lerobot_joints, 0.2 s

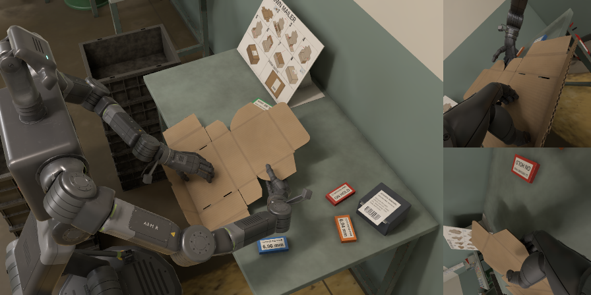R joints 49 27 -58 43 132 -49 49, 612 -123 107, 8 99 13, 56 6 -83, 42, tips 15 18 125, 21 76 125, 4 75 125, -12 76 122, -27 78 109. L joints 31 31 -77 109 -12 -53 51, 400 15 19, 36 -2 -93, -74 60 -30, 73, tips 13 -2 124, 21 -90 125, 3 -91 124, -12 -91 122, -27 -91 108. Torso joints 373. Base. Camera 72 -1005 1415, 25 60 -76, 91 -41 -3
{"right_j1.pos": 49.4, "right_j2.pos": 27.2, "right_j3.pos": -57.6, "right_j4.pos": 43.3, "right_j5.pos": 132.1, "right_j6.pos": -49.4, "right_j7.pos": 48.5, "right_grip.pos": 44, "right_thumb_x.pos": 15.0, "right_thumb_y.pos": 18.4, "right_thumb_z.pos": 124.8, "right_index_x.pos": 21.2, "right_index_y.pos": 75.6, "right_index_z.pos": 125.3, "right_middle_x.pos": 4.4, "right_middle_y.pos": 75.0, "right_middle_z.pos": 125.1, "right_ring_x.pos": -12.4, "right_ring_y.pos": 76.0, "right_ring_z.pos": 121.7, "right_little_x.pos": -27.3, "right_little_y.pos": 78.0, "right_little_z.pos": 109.4, "left_j1.pos": 31.2, "left_j2.pos": 31.5, "left_j3.pos": -77.2, "left_j4.pos": 109.1, "left_j5.pos": -11.5, "left_j6.pos": -53.0, "left_j7.pos": 51.1, "left_grip.pos": 77, "left_thumb_x.pos": 13.4, "left_thumb_y.pos": -1.9, "left_thumb_z.pos": 124.4, "left_index_x.pos": 21.1, "left_index_y.pos": -89.7, "left_index_z.pos": 125.4, "left_middle_x.pos": 3.4, "left_middle_y.pos": -91.2, "left_middle_z.pos": 124.4, "left_ring_x.pos": -12.4, "left_ring_y.pos": -91.3, "left_ring_z.pos": 121.6, "left_little_x.pos": -27.1, "left_little_y.pos": -91.3, "left_little_z.pos": 108.5, "t1.pos": 372.7, "forward.pos": 0.0, "left.pos": 0.0, "turn_left.pos": 0.0}

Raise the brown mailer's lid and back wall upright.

{"right_j1.pos": 49.6, "right_j2.pos": 27.4, "right_j3.pos": -58.8, "right_j4.pos": 43.2, "right_j5.pos": 134.5, "right_j6.pos": -49.1, "right_j7.pos": 43.4, "right_grip.pos": 44, "right_thumb_x.pos": 15.1, "right_thumb_y.pos": 18.1, "right_thumb_z.pos": 124.8, "right_index_x.pos": 21.6, "right_index_y.pos": 74.9, "right_index_z.pos": 125.5, "right_middle_x.pos": 3.9, "right_middle_y.pos": 75.3, "right_middle_z.pos": 125.2, "right_ring_x.pos": -12.4, "right_ring_y.pos": 76.1, "right_ring_z.pos": 121.7, "right_little_x.pos": -27.2, "right_little_y.pos": 77.9, "right_little_z.pos": 109.4, "left_j1.pos": 35.0, "left_j2.pos": 31.4, "left_j3.pos": -77.8, "left_j4.pos": 106.9, "left_j5.pos": 0.1, "left_j6.pos": -52.5, "left_j7.pos": 48.5, "left_grip.pos": 74, "left_thumb_x.pos": 14.8, "left_thumb_y.pos": -4.7, "left_thumb_z.pos": 124.5, "left_index_x.pos": 21.1, "left_index_y.pos": -89.4, "left_index_z.pos": 125.3, "left_middle_x.pos": 4.1, "left_middle_y.pos": -90.4, "left_middle_z.pos": 125.0, "left_ring_x.pos": -12.4, "left_ring_y.pos": -91.6, "left_ring_z.pos": 121.6, "left_little_x.pos": -28.0, "left_little_y.pos": -92.3, "left_little_z.pos": 107.9, "t1.pos": 372.7, "forward.pos": 0.0, "left.pos": -0.2, "turn_left.pos": 0.0}
